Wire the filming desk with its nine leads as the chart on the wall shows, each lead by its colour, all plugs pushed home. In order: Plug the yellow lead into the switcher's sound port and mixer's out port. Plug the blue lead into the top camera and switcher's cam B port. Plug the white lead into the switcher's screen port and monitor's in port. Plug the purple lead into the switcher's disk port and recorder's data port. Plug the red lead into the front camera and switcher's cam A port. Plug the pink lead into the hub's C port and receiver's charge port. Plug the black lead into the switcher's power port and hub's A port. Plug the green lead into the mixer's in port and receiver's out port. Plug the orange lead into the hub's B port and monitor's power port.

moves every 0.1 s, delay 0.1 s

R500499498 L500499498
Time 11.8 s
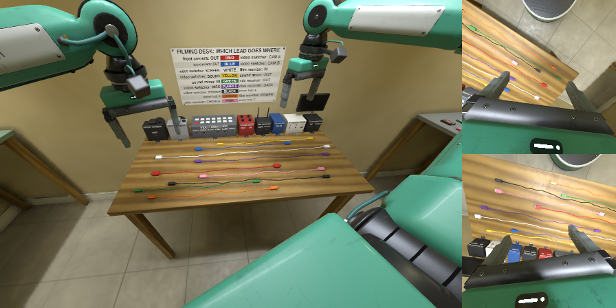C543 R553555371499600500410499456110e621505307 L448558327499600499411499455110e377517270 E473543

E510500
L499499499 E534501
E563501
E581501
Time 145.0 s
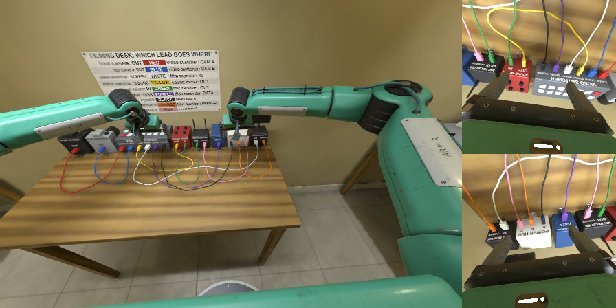C544 R502601389496591542400499491110e589539328 L413601383499591542400500497110e357544288 E496543

R476488490 L448488488
R476488490500499500500 L448488488
R477488489 L449488488
R477488490500499500500e478492502 L449488489500501501500
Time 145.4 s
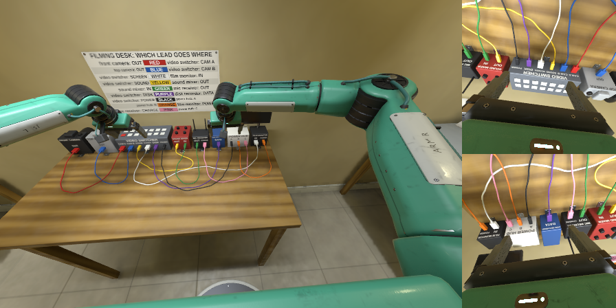C544 R492597386496591542400499490110e580536330 L393597379499591542400500498110e347545273 E496543

R478488490 L450488488
R478488490 L451488488
R482490491 L460490490
R488493494 L473493494
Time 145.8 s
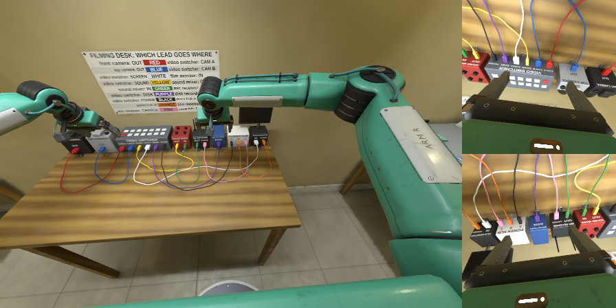C544 R481591381495591542401500489110e572532330 L368591374500591542400500499110e342547262 E496543

R494496497500499500500 L486495497
R499498499 L495497498
L500498499500500500500
hold
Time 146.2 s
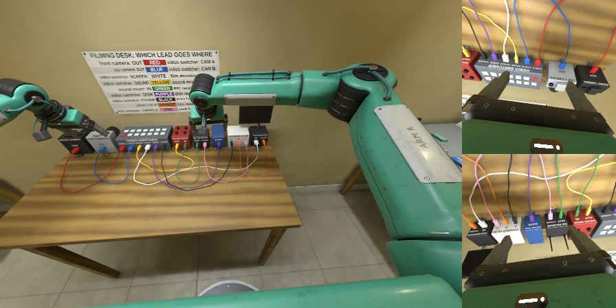C544 R477590380495591542401500489110e569532331 L360590373500591542400500499110e341548259 E496543

hold
hold
L502499499
R502499499 L503499499
R503499499 L503499499
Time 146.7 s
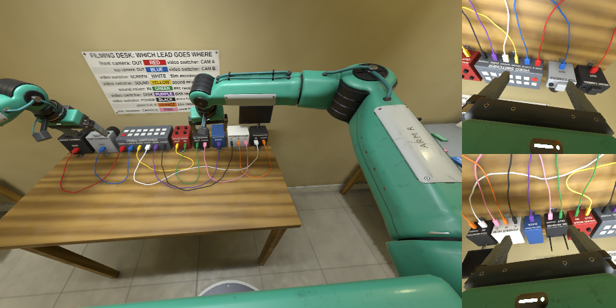C544 R477590380495591542401500488110e569532331 L360590373500591542400500499110e341548259 E496543

hold
hold
L501498499
hold
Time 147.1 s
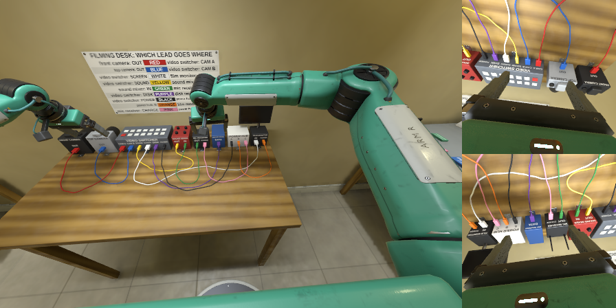C544 R477590380495591542401500488110e569532331 L360590373500591542400500499110e341548259 E496543

hold
hold
hold
hold
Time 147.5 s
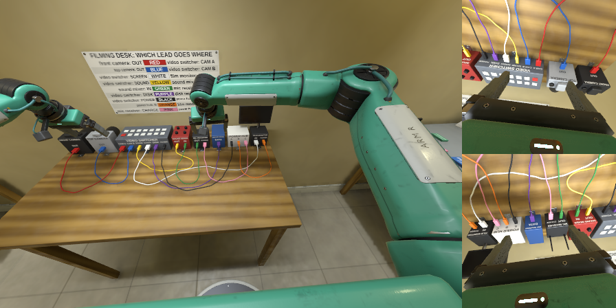C544 R477590380495591542401500488110e569532331 L360590373500591542400500499110e341548259 E496543

hold
hold
hold
hold
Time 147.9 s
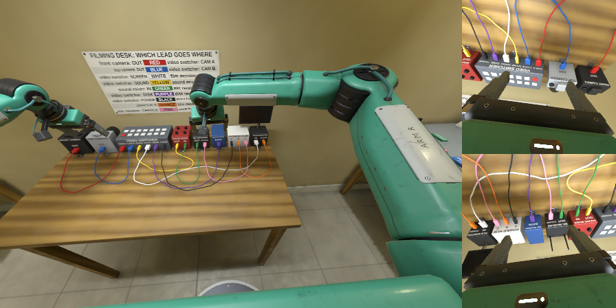C544 R477590380495591542401500488110e569532331 L360590373500591542400500499110e341548259 E496543

done
